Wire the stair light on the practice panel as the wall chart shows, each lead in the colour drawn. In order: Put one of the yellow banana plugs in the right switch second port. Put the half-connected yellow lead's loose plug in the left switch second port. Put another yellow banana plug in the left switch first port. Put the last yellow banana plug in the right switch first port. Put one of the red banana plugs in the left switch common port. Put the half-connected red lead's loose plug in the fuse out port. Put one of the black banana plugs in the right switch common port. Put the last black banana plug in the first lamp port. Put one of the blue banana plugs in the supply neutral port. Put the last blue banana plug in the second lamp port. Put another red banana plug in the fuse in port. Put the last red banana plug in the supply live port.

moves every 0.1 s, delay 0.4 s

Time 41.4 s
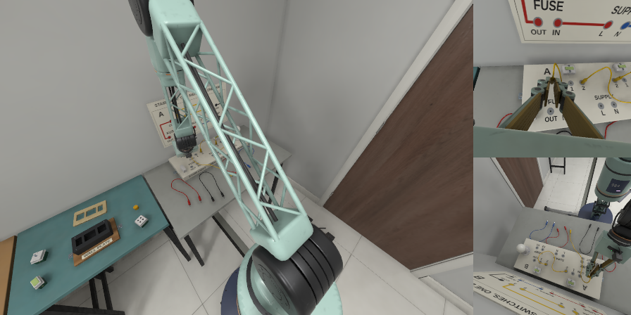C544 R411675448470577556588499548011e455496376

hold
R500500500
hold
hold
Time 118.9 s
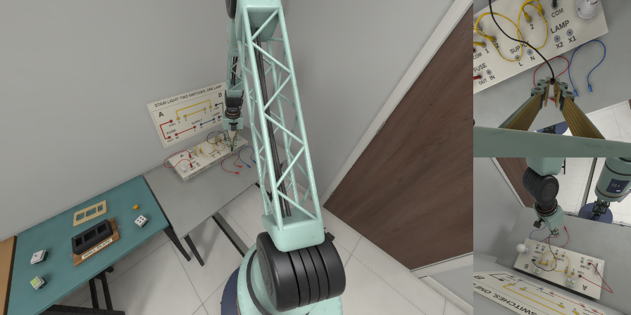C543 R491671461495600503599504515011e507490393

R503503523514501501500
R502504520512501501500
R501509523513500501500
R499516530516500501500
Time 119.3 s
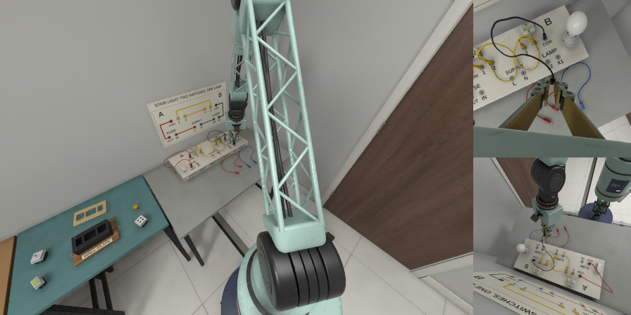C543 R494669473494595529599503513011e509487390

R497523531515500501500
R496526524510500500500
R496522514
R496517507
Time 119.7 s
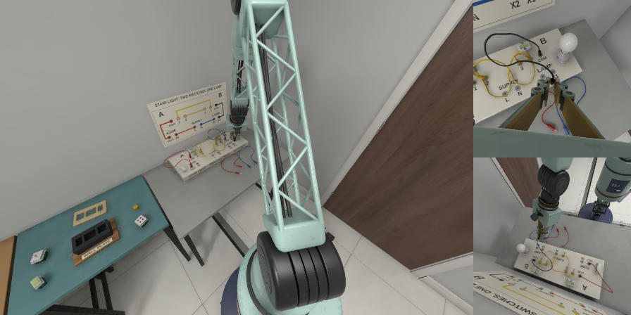C543 R495670483493589546599501513011e509490393

R498510502
R499505501
hold
R500501500
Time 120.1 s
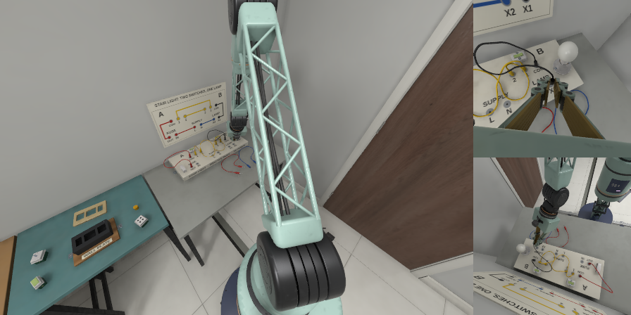C544 R494679493492581558599500513011e507500402

hold
hold
hold
hold
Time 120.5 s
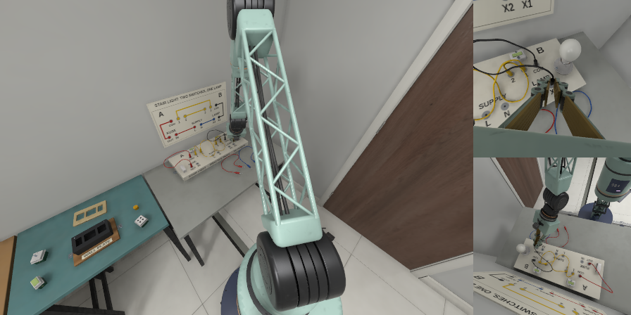C543 R493682494492581558599500513011e507503404

R500502500499500501500
R499505501499500502500
R500507501499500502500
R500507501
R500506500500500501500
R499506500
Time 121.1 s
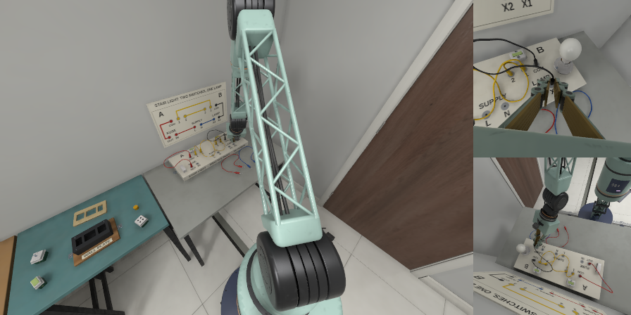C543 R493683494492582557599501513011e507504405

R500506500
R500505500
R500505500
hold
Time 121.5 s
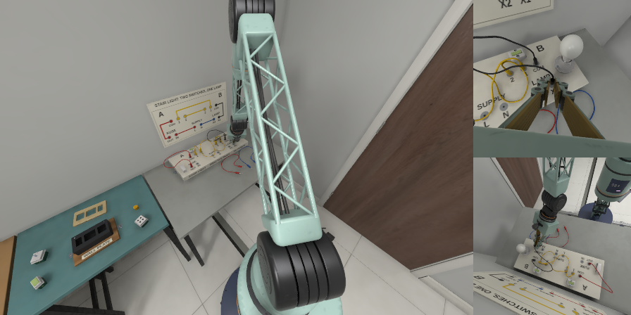C544 R493686494490582557599503513011e508506406

hold
R500502500
hold
R500503500
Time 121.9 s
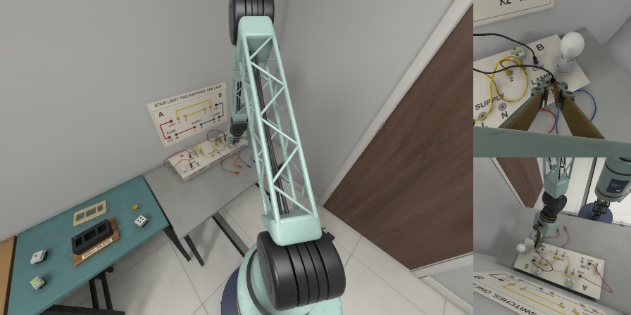C543 R493687494490581557599503513011e508507407

R500505500
R500507500
R500508500
R500509499
R500511500
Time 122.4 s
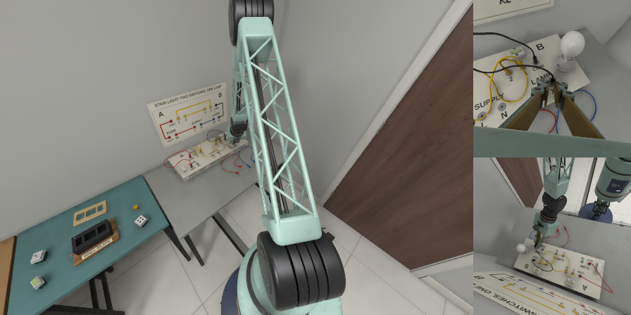C543 R493688494490581557599503513011e508507408

R499512500
R499514499
R500513499
R500515499
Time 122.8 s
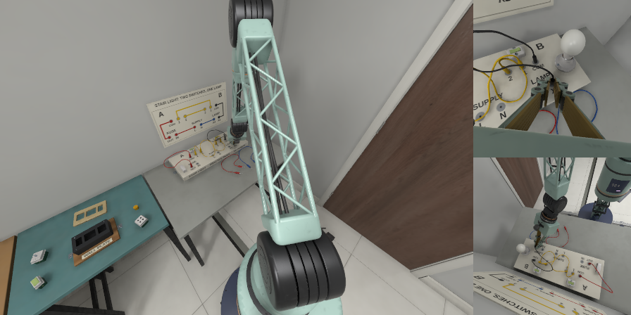C543 R493689494490581558599503513011e507508408

R500516499
R500518499
R500501501499500500500
R500501500498500500500
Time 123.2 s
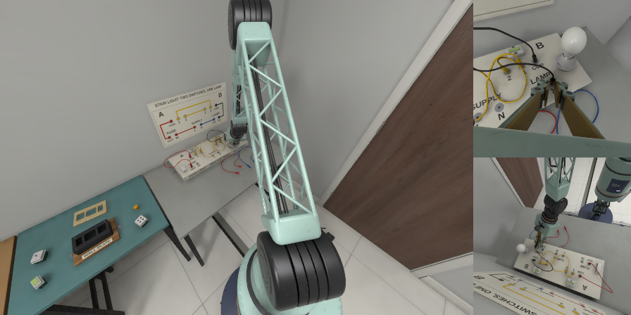C543 R493690495490580559599502513012e507510410

hold
hold
hold
hold
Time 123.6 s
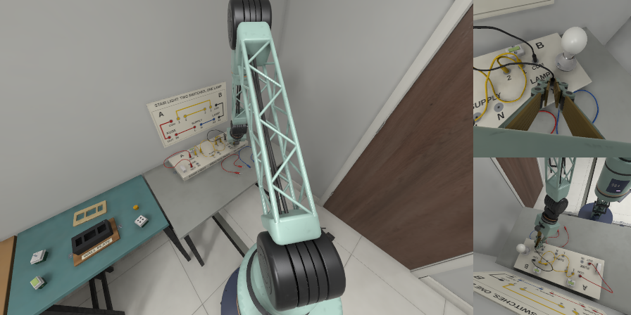C544 R493690494491580559599502513011e507510409

R499500499498500500500
R499499499
hold
hold
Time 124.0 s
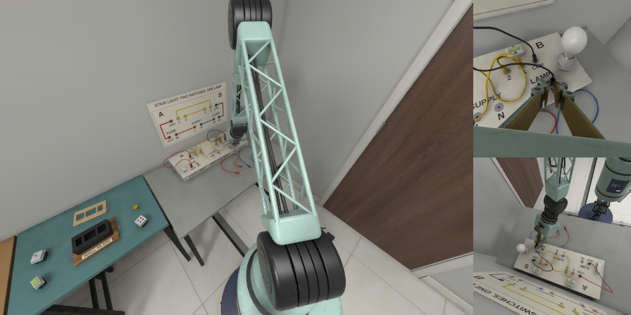C543 R493690494491581558599502513011e507510409

R500500500
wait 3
R500500500500500500515
hold
hold
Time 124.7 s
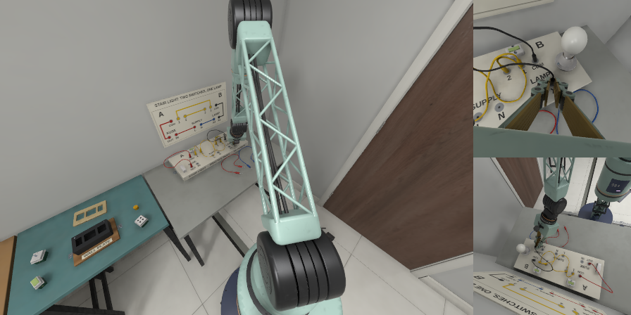C544 R493690494491581557599502513011e507510409

hold
R501497496499499500500
R503486487496498499500
R505479482495498499500
R504482485494498499500
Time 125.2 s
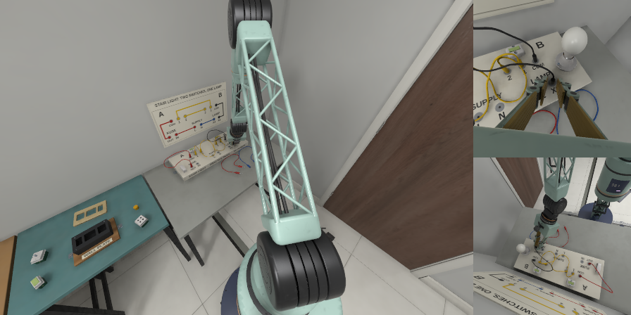C543 R493690494491581557599502513026e507509409

R503491491493498498500
R503494493493499498500
R503493493494499498500
R503494492494499498500
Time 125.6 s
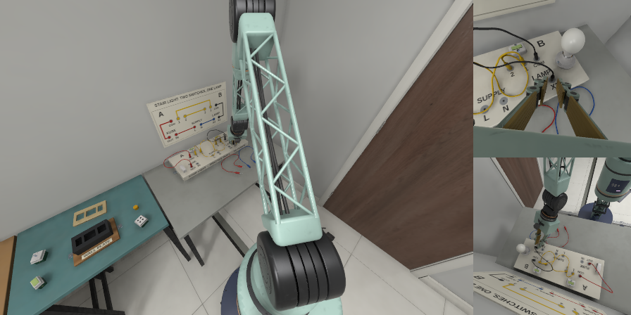C543 R494685490491584554599502515026e508504405

R501495492493498499500
R501494491493498499500
R504494493494499498500
R507495495495500497500
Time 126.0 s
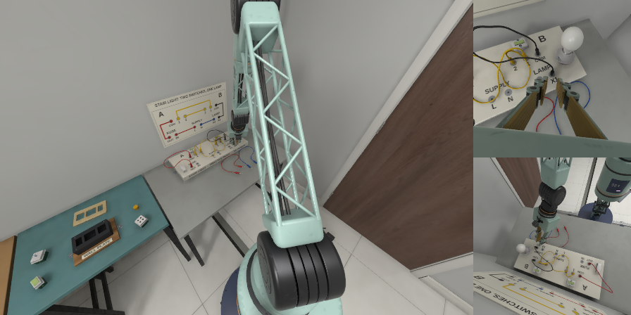C543 R495682487492588547599501517026e509499401

R509496497496500497500
R506498497496500498500
R501498495495499499500
R498498495495499500500
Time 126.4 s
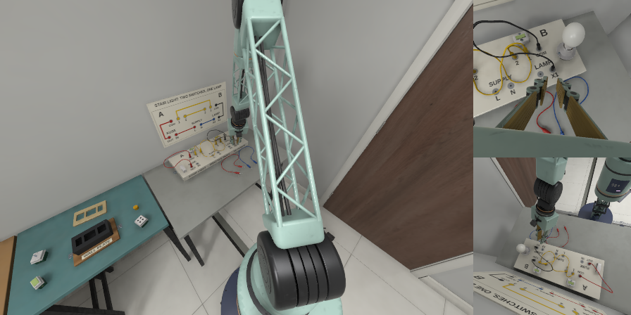C544 R496680483493592539598500519026e510496399

R499498496495499500500
R501498496495499500500
R502498496496499499500
R502498496496499499500
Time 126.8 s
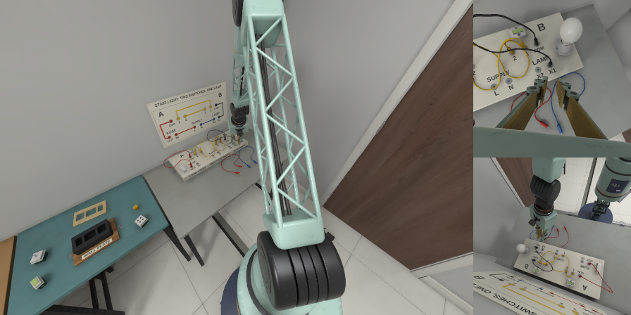C543 R498678481496594533598498519026e511495398

R502498495496499499500
R502498496496500499500
R503498496496500499500
R504498493492497496500
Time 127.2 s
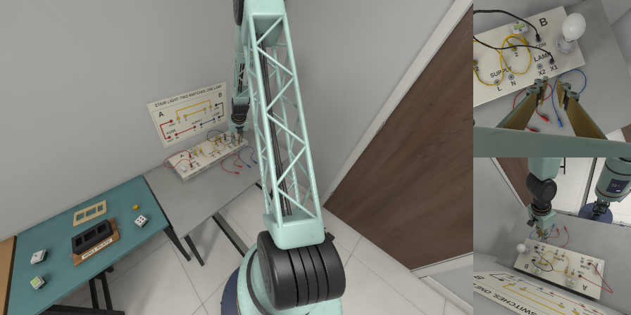C543 R498677480496596527598499521026e511494398

R508497486485493493500
R509498482480489491500
R510499482478488490500
R510501482477488489500
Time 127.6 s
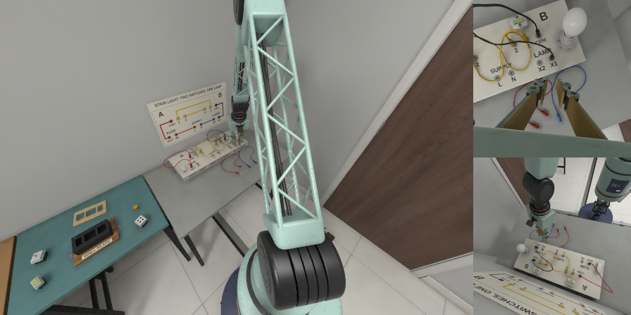C544 R499677478497598522598499521026e511494397

R510503483477489488500
R509506483477489487500
R509507484477489487500
R509509484477490486500
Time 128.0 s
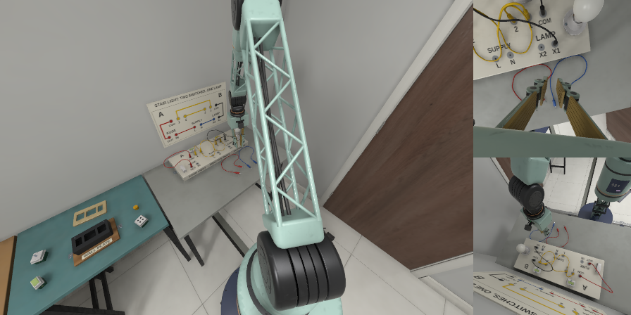C543 R503675471506600499594495535026e509498401

R509511484477491486500
R508514483477492486500
R509516483476493486500
R509519483479495487500
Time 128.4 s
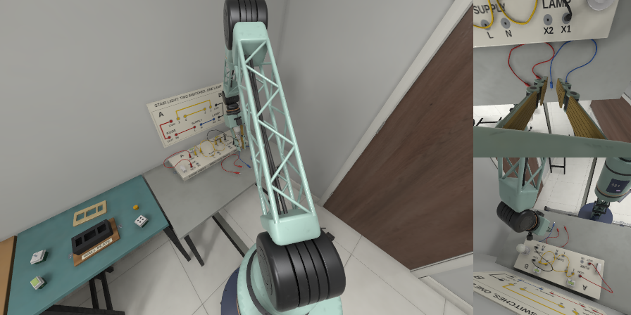C543 R507677464523593470586495551026e503512410

R510522484485497491500
R510520485491499495500
R507515490495500497500
R503510496
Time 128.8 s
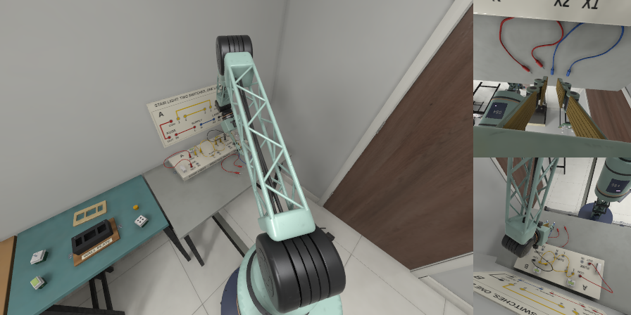C543 R510681458542574448579498561026e494535421

R501505498
R500502499
hold
hold
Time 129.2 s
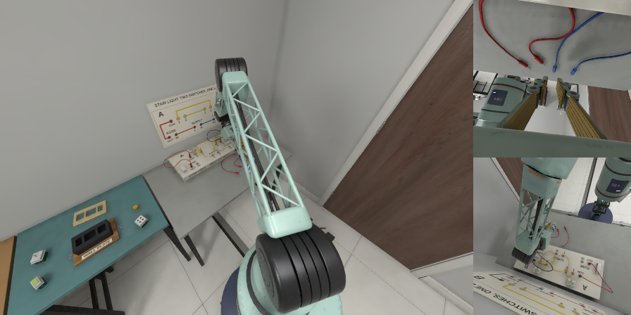C544 R514689452549561438578501563026e492551426

hold
R504509497
R507519494
R507522494501500500500
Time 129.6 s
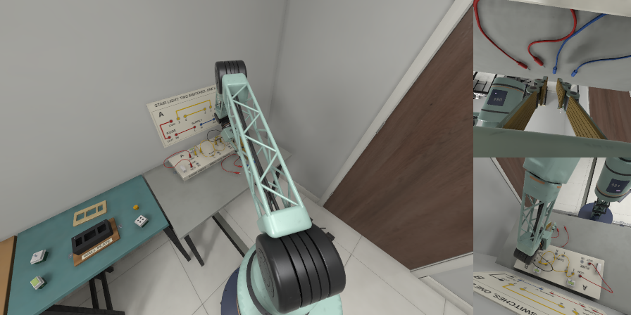C544 R514690452550561438578501563026e492552427

R504518496
R502514498
R501512499
R501506499
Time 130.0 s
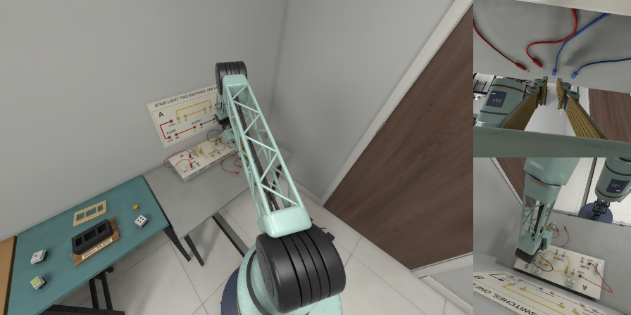C543 R515694451550561438578501563026e492554427

hold
R500501499501499501474
hold
R500501500500500500500
